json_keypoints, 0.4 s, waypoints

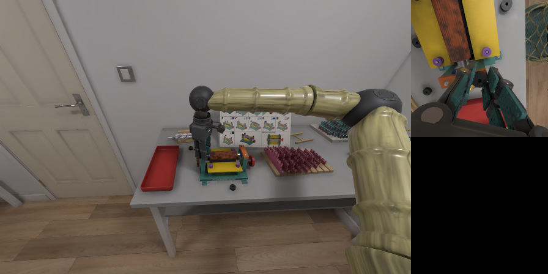R 592 -9 132, 0 0 -100, -89 46 0, 22. Base. Camera 139 -3 511, 83 -3 -55, -4 -100 0
{"arm": {"points": [592.2, -9.4, 252.0, 610.4, -18.9, 131.9, 573.4, 0.3, 132.1]}, "base": [0.0, 0.0, 0.000]}

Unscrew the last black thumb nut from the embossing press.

{"arm": {"points": [592.8, -11.0, 252.2, 612.9, -31.2, 132.1, 572.3, 9.9, 132.3]}, "base": [0.0, 0.0, -0.001]}
